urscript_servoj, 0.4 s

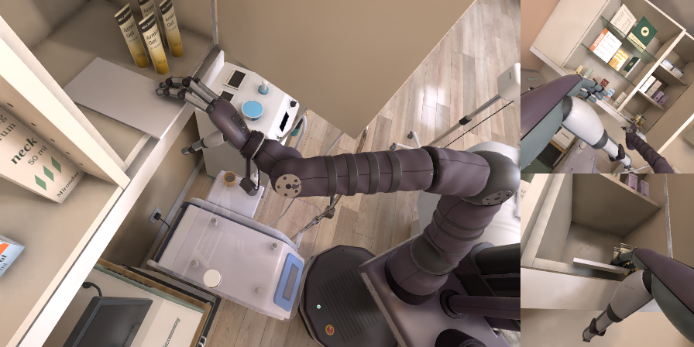R joints 7 8 -20 88 29 -39 -21, 617 -684 1312, 77 -54 -34, 1 -52 85, 114, tips 15 -24 137, 21 110 141, 4 115 140, -12 112 135, -28 111 118. L joints -54 -35 -9 106 12 33 46, 337 77 1516, -2 -99 -11, -96 5 -26, 114, tips 15 24 137, 21 -109 141, 4 -109 141, -13 -110 136, -28 -111 118. Torso joints 495. Camera 629 -352 1745, -27 -34 -90, -91 41 11
servoj([0.1138, 0.1406, -0.3413, 1.5342, 0.5022, -0.6721, -0.3594]) # right
rq_move(0) # right
set_thumb([0.015, -0.024, 0.137]) # right
set_index([0.021, 0.110, 0.141]) # right
set_middle([0.004, 0.115, 0.140]) # right
set_ring([-0.012, 0.112, 0.135]) # right
set_little([-0.028, 0.111, 0.118]) # right
servoj([-0.9431, -0.6126, -0.1513, 1.8473, 0.2155, 0.5714, 0.7951]) # left
rq_move(0) # left
set_thumb([0.015, 0.024, 0.137]) # left
set_index([0.021, -0.109, 0.141]) # left
set_middle([0.004, -0.109, 0.141]) # left
set_ring([-0.013, -0.110, 0.136]) # left
set_little([-0.028, -0.111, 0.118]) # left
set_torso([0.495])

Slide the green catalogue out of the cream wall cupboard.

servoj([0.0940, 0.1167, -0.3319, 1.5687, 0.5452, -0.6821, -0.3947]) # right
rq_move(17) # right
set_index([0.021, 0.109, 0.141]) # right
set_middle([0.003, 0.094, 0.141]) # right
set_ring([-0.012, 0.103, 0.137]) # right
set_little([-0.027, 0.109, 0.119]) # right
servoj([-0.9432, -0.6104, -0.1511, 1.8445, 0.2153, 0.5720, 0.7959]) # left
